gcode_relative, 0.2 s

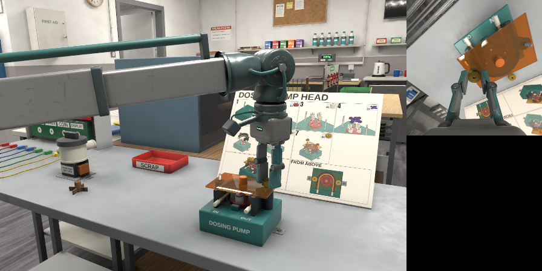R 601 633 998, 0 0 -100, -89 46 0, 27. Base. Camera 838 27 1241, -54 81 -23, 84 54 -3

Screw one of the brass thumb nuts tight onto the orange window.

G91 G1 X0.0 Y0.0 Z0.0 A0.0 B0.0 C0.0 S42.1
